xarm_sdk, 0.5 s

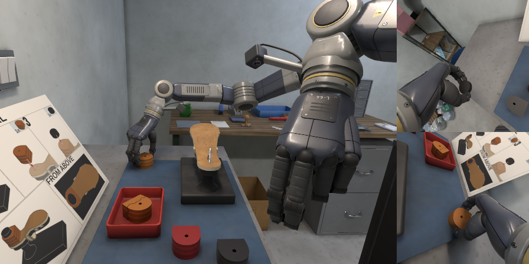R 652 -237 906, 0 0 -100, 61 79 0, 50, tips 15 15 124, 24 79 125, 7 80 125, -10 40 60, -21 39 54. L 404 292 1080, 0 0 -100, -53 -85 0, 31, tips 16 -23 124, 24 -69 125, 6 -69 125, -10 -43 56, -22 -42 51. Base. Camera 538 547 1252, -8 -95 -31, -100 7 4
right.set_servo_cartesian([651.8, -237.1, 905.6, 179.9, -0.1, 142.1])
right.set_gripper_position(441)
right.move_thumb(15.5, 15.2, 124.2)
right.move_index(23.7, 79.4, 125.1)
right.move_middle(6.6, 80.5, 125.0)
right.move_ring(-9.6, 40.0, 60.2)
right.move_little(-21.1, 39.5, 54.4)
left.set_servo_cartesian([403.7, 292.5, 1079.5, -179.9, -0.1, -32.3])
left.set_gripper_position(273)
left.move_thumb(15.8, -23.5, 124.1)
left.move_index(23.8, -69.5, 124.9)
left.move_middle(5.8, -69.2, 125.1)
left.move_ring(-9.9, -43.2, 56.1)
left.move_little(-21.7, -41.9, 50.7)
base.move(0.0, 0.0, 0.0)

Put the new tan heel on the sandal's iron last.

right.set_servo_cartesian([651.8, -236.8, 925.8, 179.9, -0.1, 142.1])
right.set_gripper_position(312)
right.move_thumb(17.1, 36.5, 120.2)
right.move_index(22.6, 67.1, 123.4)
right.move_middle(6.4, 69.3, 122.9)
right.move_ring(-9.6, 41.0, 57.3)
right.move_little(-21.2, 40.7, 51.7)
left.set_servo_cartesian([403.4, 292.6, 1079.6, -179.9, -0.1, -32.3])
left.set_gripper_position(141)
left.move_thumb(17.0, -33.5, 122.1)
left.move_index(22.9, -64.3, 123.8)
left.move_middle(5.8, -65.5, 124.2)
left.move_ring(-10.0, -43.0, 55.9)
left.move_little(-21.4, -41.9, 50.6)
base.move(-0.1, -0.1, 0.0)
